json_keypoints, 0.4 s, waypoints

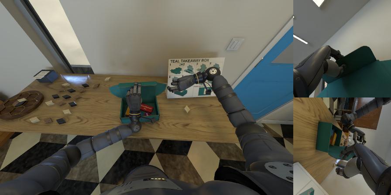R 575 -223 183, 65 50 -57, -61 80 0, 35, tips 15 22 124, 24 72 125, 6 72 125, -10 40 66, -22 39 60. L 533 -5 249, 98 -11 19, 19 -2 -98, 2, tips 15 -41 121, 23 -59 123, 6 -58 123, -10 -42 56, -22 -42 51. Base. Head -6 49. Camera 126 -8 615, 65 -7 -76, -11 -99 0
{"right": {"points": [497.2, -282.6, 251.9, 592.1, -245.0, 183.1, 558.8, -201.2, 183.1], "thumb": [14.8, 21.7, 124.3], "index": [23.6, 71.8, 125.2], "middle": [6.1, 71.6, 125.0], "ring": [-9.9, 39.9, 65.9], "little": [-21.6, 39.0, 60.0]}, "left": {"points": [416.2, 8.4, 225.9, 535.3, -5.6, 237.9, 531.1, -5.1, 259.5], "thumb": [15.5, -41.4, 121.1], "index": [22.7, -59.0, 123.3], "middle": [5.8, -57.9, 123.4], "ring": [-10.0, -42.5, 56.0], "little": [-21.8, -41.9, 50.7]}, "base": [0.0, 0.0, 0.000], "head": [-0.108, 0.857]}

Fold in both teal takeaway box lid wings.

{"right": {"points": [497.4, -282.7, 251.4, 592.0, -245.2, 182.3, 559.5, -202.1, 182.2], "thumb": [14.6, 21.8, 124.6], "index": [24.3, 71.7, 125.0], "middle": [6.1, 71.5, 125.3], "ring": [-10.0, 40.8, 66.3], "little": [-21.1, 39.7, 59.4]}, "left": {"points": [412.7, 9.6, 210.5, 532.3, -4.5, 214.1, 530.0, -4.2, 234.0], "thumb": [15.3, -44.1, 121.2], "index": [22.6, -51.2, 121.6], "middle": [5.1, -48.5, 119.8], "ring": [-10.2, -42.9, 55.6], "little": [-21.4, -41.9, 50.5]}}
